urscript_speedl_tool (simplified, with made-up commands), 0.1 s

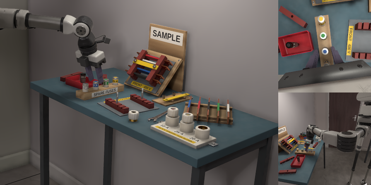R -141 505 1738, 21 94 25, 78 -1 -63, 42. Camera 573, 2 30 95, 100 -5 0

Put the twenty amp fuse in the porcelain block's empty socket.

speedl(in_tool([-0.018, 0.001, 0.044, 0.00, 0.00, 0.00]), a=5)
rq_move(159)
